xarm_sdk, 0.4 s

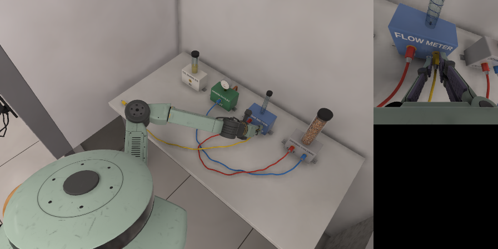R 800 -305 61, 64 -46 -62, -32 -89 32, 15. Base. Camera 40 -238 1026, 56 21 -80, 35 -94 0
arm.set_servo_cartesian([800.2, -305.0, 60.5, 152.7, -45.9, 0.3])
arm.set_gripper_position(105)
base.move(0.0, 0.0, 0.0)

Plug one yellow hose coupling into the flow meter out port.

arm.set_servo_cartesian([812.9, -307.8, 61.4, 151.7, -47.3, 2.0])
arm.set_gripper_position(0)
